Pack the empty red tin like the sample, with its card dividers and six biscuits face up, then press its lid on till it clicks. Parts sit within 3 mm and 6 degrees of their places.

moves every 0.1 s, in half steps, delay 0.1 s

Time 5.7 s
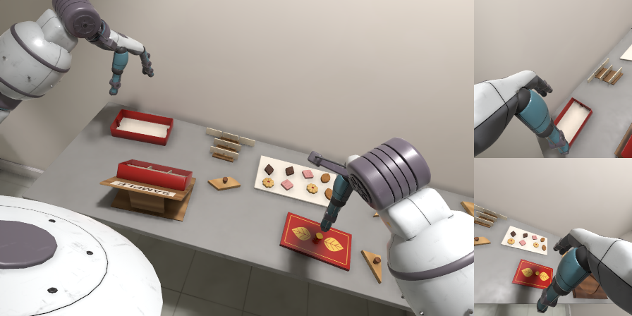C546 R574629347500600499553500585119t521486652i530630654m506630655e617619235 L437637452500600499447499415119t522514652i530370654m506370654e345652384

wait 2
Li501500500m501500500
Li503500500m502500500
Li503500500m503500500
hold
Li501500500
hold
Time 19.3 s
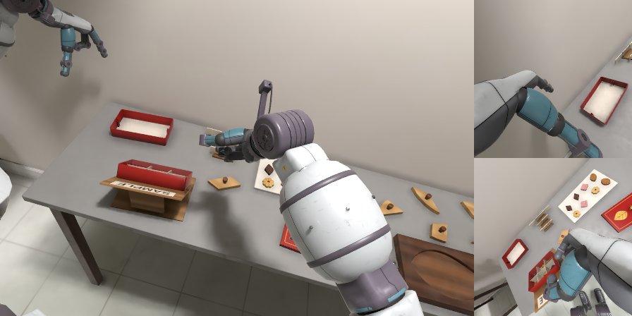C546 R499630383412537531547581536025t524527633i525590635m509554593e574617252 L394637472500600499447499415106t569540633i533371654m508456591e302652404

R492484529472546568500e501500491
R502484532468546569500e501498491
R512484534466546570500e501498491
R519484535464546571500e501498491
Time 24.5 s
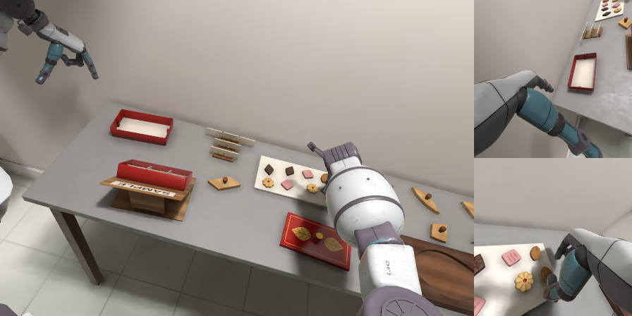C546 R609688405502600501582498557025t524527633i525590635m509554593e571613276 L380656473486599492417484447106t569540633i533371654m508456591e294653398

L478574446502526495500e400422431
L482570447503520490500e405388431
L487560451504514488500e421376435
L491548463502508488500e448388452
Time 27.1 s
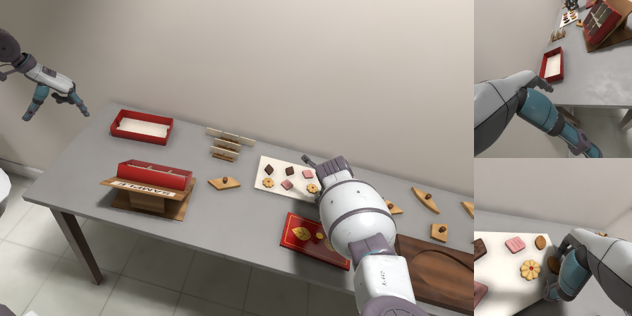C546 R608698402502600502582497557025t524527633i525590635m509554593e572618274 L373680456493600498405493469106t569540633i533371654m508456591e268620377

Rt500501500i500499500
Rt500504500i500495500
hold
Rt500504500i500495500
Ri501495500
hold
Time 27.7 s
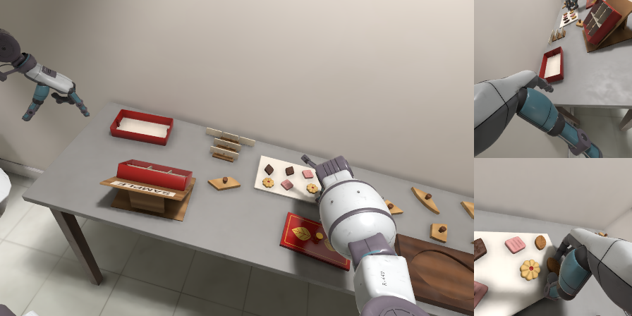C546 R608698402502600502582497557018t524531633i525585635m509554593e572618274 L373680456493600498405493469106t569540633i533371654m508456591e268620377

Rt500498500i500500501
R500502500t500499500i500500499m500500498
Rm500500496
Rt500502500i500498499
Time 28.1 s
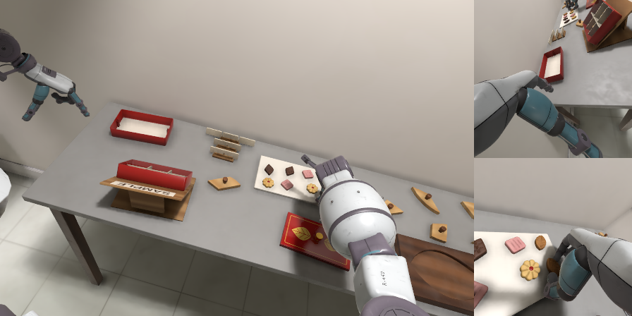C546 R608698402502600502582497557019t524530633i526583635m509554591e572618274 L373680456493600498405493469106t569540633i533371654m508456591e268620377

Rm500500496
Rm500500496
Rt500501500i500498500
hold
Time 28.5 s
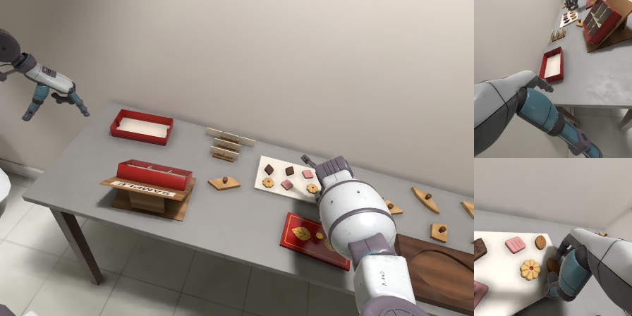C546 R608698402502600502582497557017t524531633i526583635m509555587e572618274 L373680456493600498405493469106t569540633i533371654m508456591e268620377

Rt500501500i500497500
R500500500
hold
R501502502
R501500502
R500498500
R500496500
R500494500
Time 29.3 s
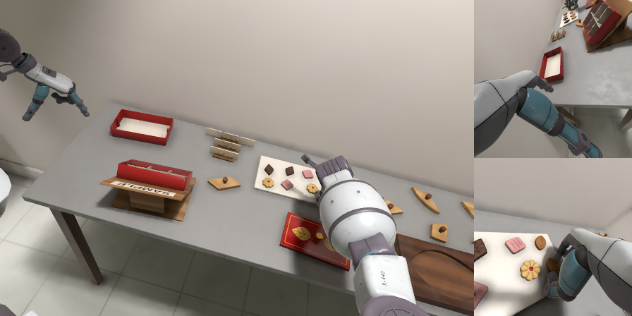C546 R608698402502600501582497557016t524532633i526582635m509554585e572617274 L373680456493600498405493469106t569540633i533371654m508456591e268620377

R500490500
R500486500
R500482500
R500480500
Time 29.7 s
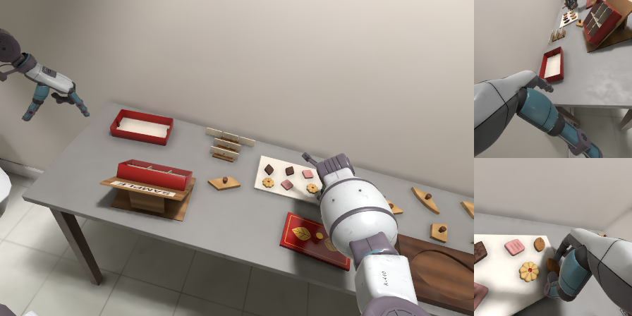C546 R608696402502600502582497557016t524532633i526582635m509554585e572617274 L373680456493600498405493469106t569540633i533371654m508456591e268620377

R500472500
R494464502500498500500
R471468510500488500500e500482494
R447480518500478500500e499484498
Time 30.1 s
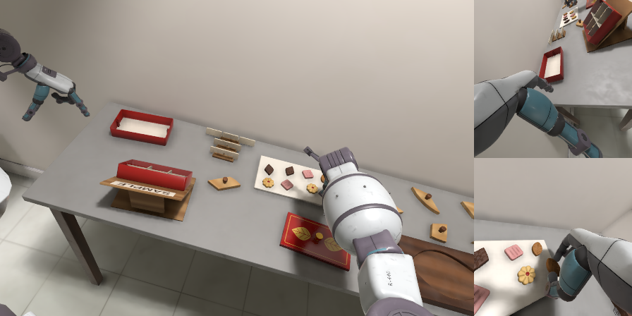C546 R605689403502600502580497560016t524532633i526582635m509554585e572614272 L373680456493600498405493469106t569540633i533371654m508456591e268620377

R428492525500470500500e499492498
R418500527498466501500e499498503
R414502529498464501500e499500507
R411500530501464502500e498502512
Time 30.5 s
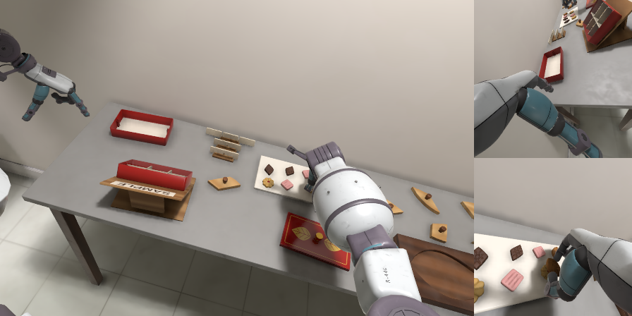C546 R588688408502600502563497578016t524532633i526582635m509554585e572613273 L373680456493600498405493469106t569540633i533371654m508456591e268620377

R409500531501464502500e497500514
R407500532501462502500e496500521
R403502533501462502500e495500524
R403502533500464500500e493504531
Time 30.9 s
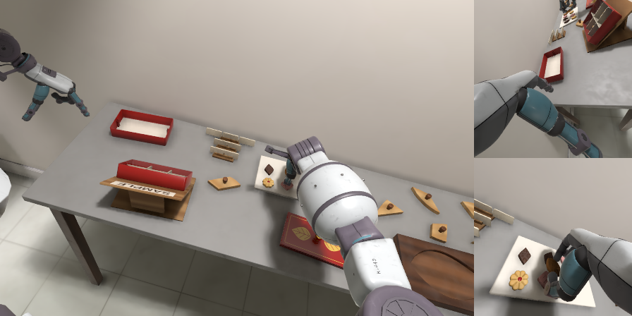C546 R568688416501600502539497592016t524532633i526582635m509554585e571613278 L373680456493600498405493469106t569540633i533371654m508456591e268620377

R401502534500464500500e491500536
R401502534499466503500e489500541
R400498535501468502500e488500539
R399502533501468502500e486500545
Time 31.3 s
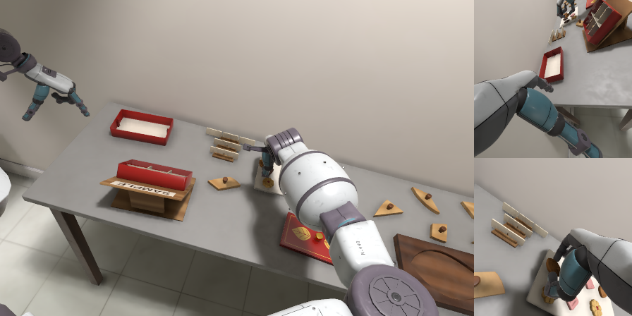C546 R549688422501600502517498599016t524532633i526582635m509554585e569613284 L373680456493600498405493469106t569540633i533371654m508456591e268620377

R400500535501470502500
R401500534500470500500
R400498535500472500500e479504554
R400500535501474502500e476502557
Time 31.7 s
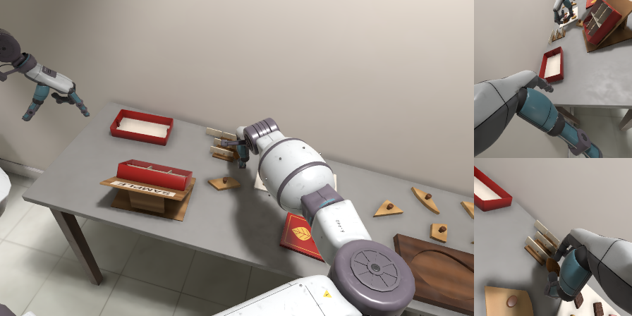C546 R524688431501600502491498600016t524532633i526582635m509554585e564613298 L373680456493600498405493469106t569540633i533371654m508456591e268620377

R400500535501474502500e473500556
R401500534501474502500e470506560
R400500535500476500500e467504561
R399504533498476501500e465512562
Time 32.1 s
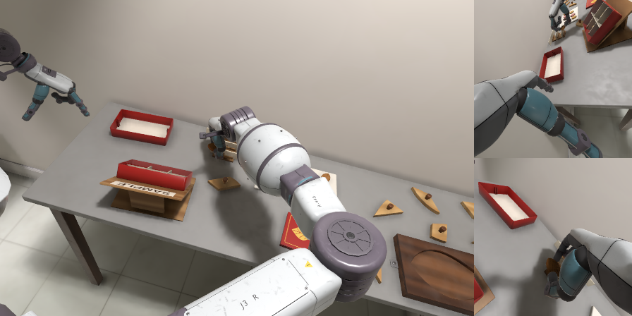C546 R502688438500600502472498596016t524532633i526582635m509554585e558614311 L373680456493600498405493469106t569540633i533371654m508456591e268620377

R400498535501478502500e462508561
R401502532501480502500e460508560
R400500535500480500500e454506562
R399502533500482500500e450510564
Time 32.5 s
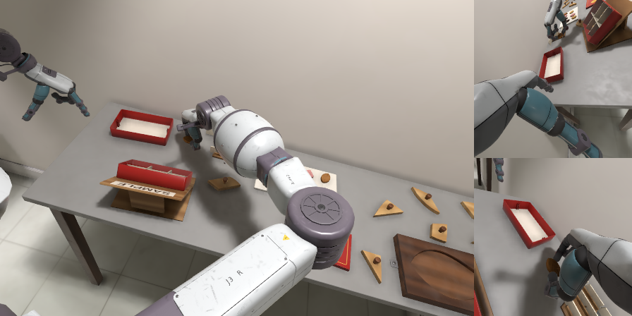C546 R480688446499600502456498590016t524532633i526582635m509554585e548615325 L373680456493600498405493469106t569540633i533371654m508456591e268620377

R399502533500484500500e449510560
R400502535501484502500e447510556
R400500535503486501500e442510558
R401500534502486499500e440510555
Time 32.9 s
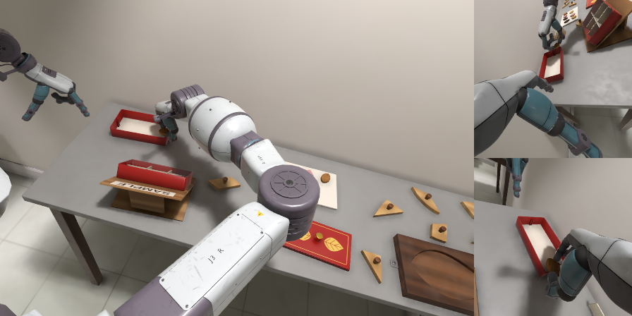C546 R458689453498600502446498584016t524532633i526582635m509554585e536618338 L373680456493600498405493469106t569540633i533371654m508456591e268620377

R403502531500486500500e436506554
R404504531500488500500
R417500530502492499500
R432502524503494501500
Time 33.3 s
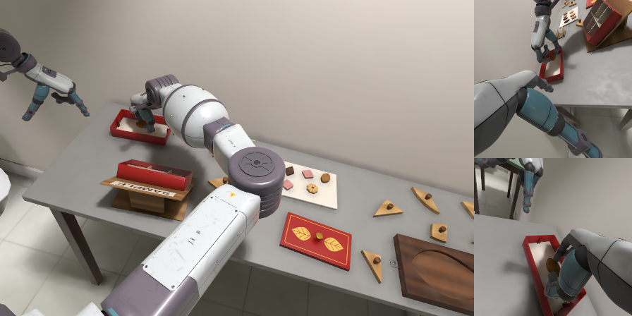C546 R439689459499600501439498579016t524532633i526582635m509554585e525619347 L373680456493600498405493469106t569540633i533371654m508456591e268620377

R450500516501494502500
R465500510e473500518
R481500508502498499500
hold
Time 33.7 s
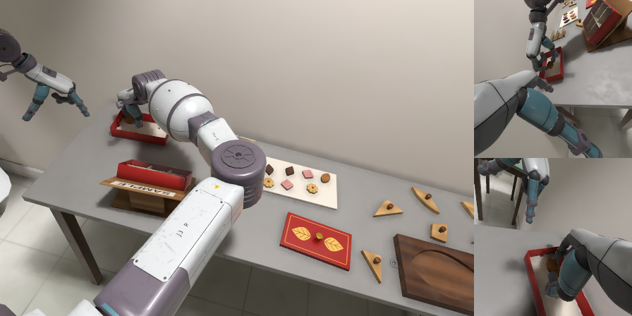C546 R429689463499600502436498577016t524532633i526582635m509554585e515620354 L373680456493600498405493469106t569540633i533371654m508456591e268620377

hold
hold
hold
R510502503501502502500
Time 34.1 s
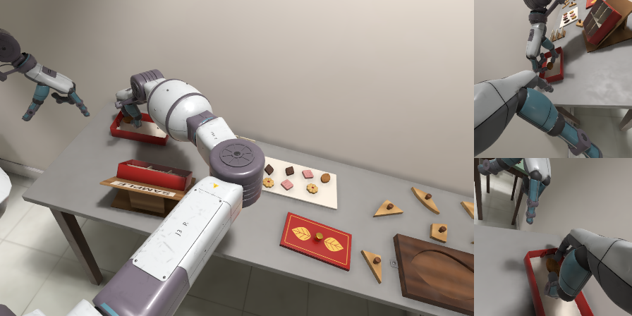C546 R429689463499600502436497577016t524532633i526582635m509554585e515620354 L373680456493600498405493469106t569540633i533371654m508456591e268620377

R519508503501504502500
R516520502
R505532502
R500538500
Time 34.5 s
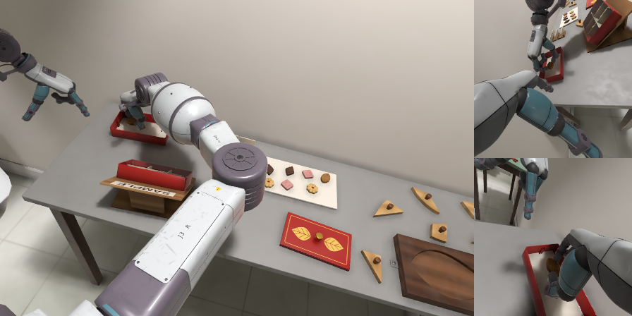C546 R432693464498600503437497578016t524532633i526582635m509554585e517623353 L373680456493600498405493469106t569540633i533371654m508456591e268620377

R498536501
R500528500e495508504
R500520500
R500510500500500500500
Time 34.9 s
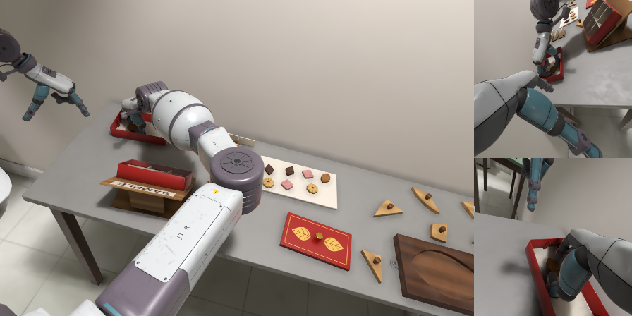C546 R432699464498600502437497578016t524532633i526582635m509554585e516626353 L373680456493600498405493469106t569540633i533371654m508456591e268620377

hold
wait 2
Ri500499500
Rt499500500i500499500
Rt500499500i500501500
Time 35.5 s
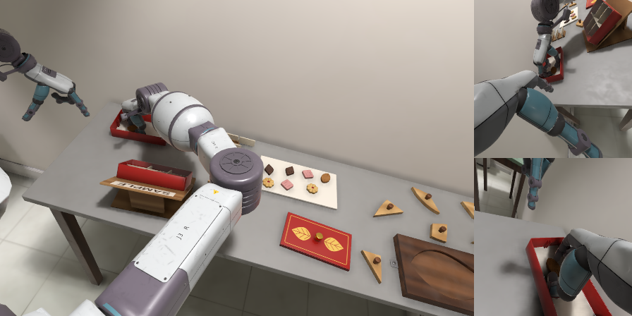C546 R432700464498600502437497578016t524532633i526582636m509554585e516627353 L373680456493600498405493469106t569540633i533371654m508456591e268620377

hold
Rt501498500i500501500
Rt500498500i500502500
Rt500497500
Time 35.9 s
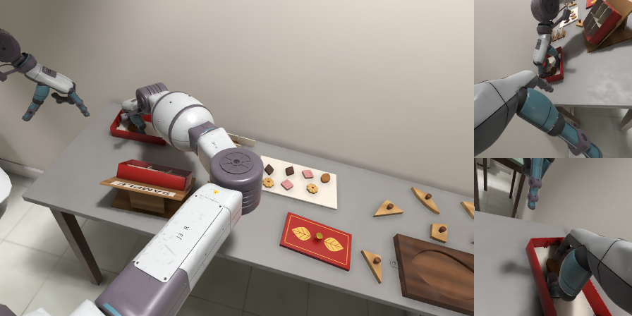C546 R432700464498600502437497578019t524530633i526584636m509554585e516627353 L373680456493600498405493469106t569540633i533371654m508456591e268620377

Rt500499500i500503500m500500503
Rt500501500m500500505
Rm500500506
hold
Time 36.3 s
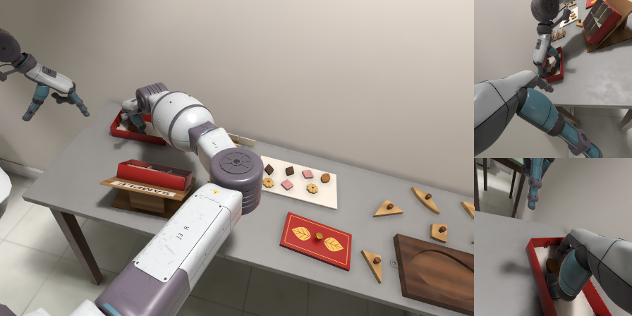C546 R432700464498600502437497578021t524529634i525587636m509554589e516627353 L373680456493600498405493469106t569540633i533371654m508456591e268620377

R500498500m500500503
R500490500
R500474500
R500454500
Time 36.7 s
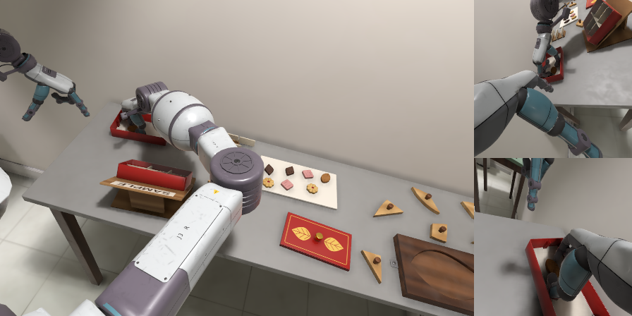C546 R432697464498600502437497578021t524530633i525587636m509554593e516625353 L373680456493600498405493469106t569540633i533371654m508456591e268620377

R502432499
R523436493500502500500e519458488
R560466484498506501500
R592492475498508501500
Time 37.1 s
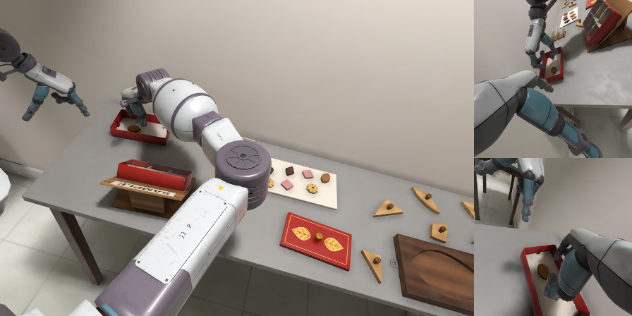C546 R437685462498600502439497579021t524530633i525587636m509554593e521618350 L373680456494600498405493469106t569540633i533371654m508456591e268620377

R603506473500510500500e568502450
R602506475500510500500e565496447
R600504474498508501500e558496450
R599504472498508501500e555500449
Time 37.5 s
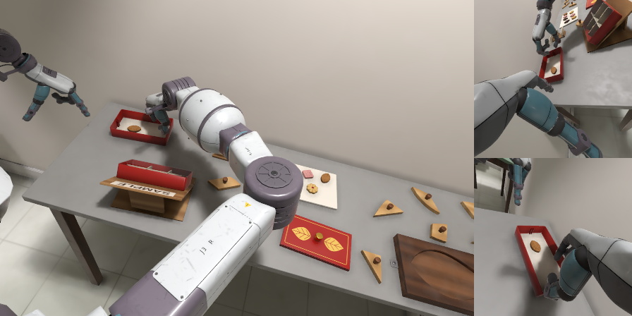C546 R460687456498600502445497583021t524530633i525587636m509554593e536618339 L373680456494600498405493469106t569540633i533371654m508456591e268620377

R600504474500510500500e552502448
R602504473499510498500e550502447
R600504474497510499500e544502449
R600502474498510501500e543504448
